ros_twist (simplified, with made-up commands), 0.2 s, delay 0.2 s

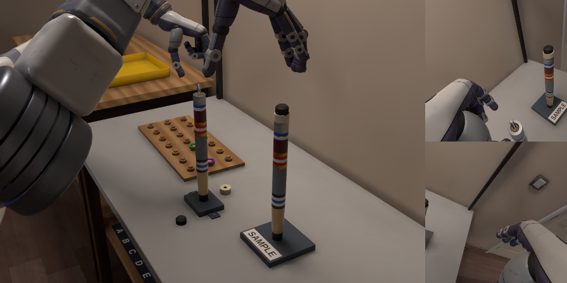R 556 -188 1226, 0 0 -100, 100 0 0, 96, tips 15 -12 123, 21 106 124, 4 106 125, -13 107 122, -28 104 102. L 540 229 1091, 6 -31 -95, -99 8 -9, 31, tips 15 -15 124, 15 -79 126, 7 -43 74, -10 -40 66, -21 -39 59. Base. Camera 386 -806 1424, 16 88 -44, 98 -19 -3

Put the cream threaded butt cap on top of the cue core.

right_twist: {linear: {x: 0.000, y: 0.000, z: 0.000}, angular: {x: 0.00, y: 0.00, z: 0.00}}
right_gripper: {position: 0.096}
right_thumb: {thumb_x: 0.000, thumb_y: 0.000, thumb_z: 0.000}
right_index: {index_x: 0.000, index_y: 0.000, index_z: 0.000}
right_middle: {middle_x: 0.000, middle_y: 0.000, middle_z: 0.000}
right_ring: {ring_x: 0.000, ring_y: 0.000, ring_z: 0.000}
right_little: {little_x: 0.000, little_y: 0.000, little_z: 0.000}
left_twist: {linear: {x: 0.029, y: 0.014, z: -0.058}, angular: {x: 0.27, y: -0.03, z: -0.63}}
left_gripper: {position: 0.031}
left_thumb: {thumb_x: 0.000, thumb_y: 0.000, thumb_z: 0.000}
left_index: {index_x: 0.000, index_y: 0.000, index_z: 0.000}
left_middle: {middle_x: 0.000, middle_y: 0.000, middle_z: 0.000}
left_ring: {ring_x: 0.000, ring_y: 0.000, ring_z: 0.000}
left_little: {little_x: 0.000, little_y: 0.000, little_z: 0.000}
cmd_vel: {linear: {x: 0.000, y: 0.000}, angular: {z: 0.00}}
